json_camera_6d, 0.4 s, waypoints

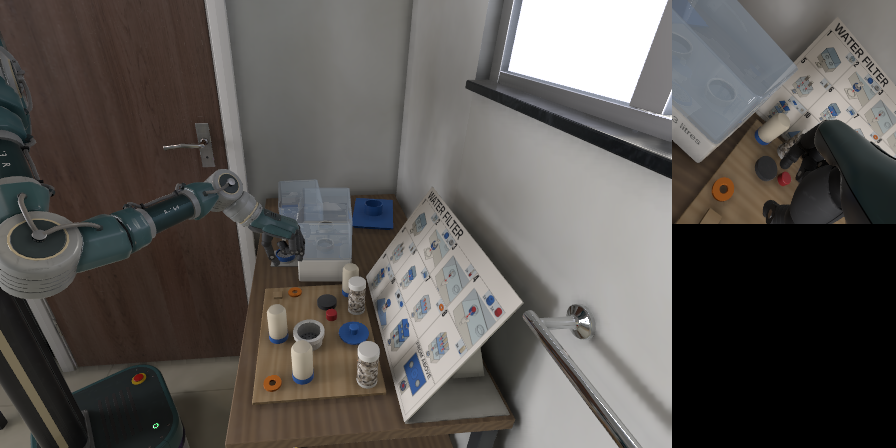R -111 79 876, 13 89 44, 98 -19 10, 24, tips 15 20 124, 15 73 126, 7 44 74, -10 40 66, -22 39 59. Base. Camera 628, 0 -87 -49
{"arm": {"position": [-0.111, 0.079, 0.876], "rotation": [-0.173, -0.420, 0.891, 0.977, -0.189, 0.100], "gripper": 0.024, "thumb": [0.015, 0.020, 0.124], "index": [0.015, 0.073, 0.126], "middle": [0.007, 0.044, 0.074], "ring": [-0.010, 0.040, 0.066], "little": [-0.022, 0.039, 0.059]}, "base": [0.000, 0.000, 0.000]}

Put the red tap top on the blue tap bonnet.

{"arm": {"position": [-0.016, 0.157, 0.850], "rotation": [0.198, -0.475, 0.857, 0.975, 0.005, -0.223], "gripper": 0.024, "thumb": [0.014, 0.020, 0.124], "index": [0.015, 0.073, 0.126], "middle": [0.006, 0.044, 0.073], "ring": [-0.010, 0.041, 0.066], "little": [-0.021, 0.039, 0.059]}, "base": [0.000, 0.000, 0.000]}
